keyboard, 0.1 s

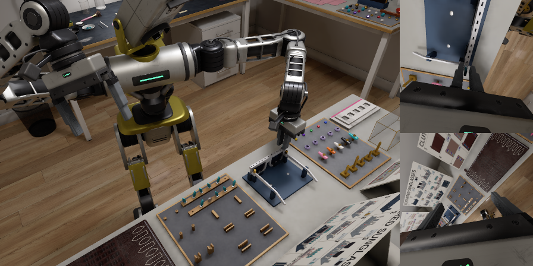R -217 366 459, 31 90 -32, -94 34 6, 110. L 244 706 727, 0 100 1, -56 0 83, 14. Base. Camera 799, -3 66 75, 100 5 0

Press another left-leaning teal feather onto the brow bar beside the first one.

L> r9
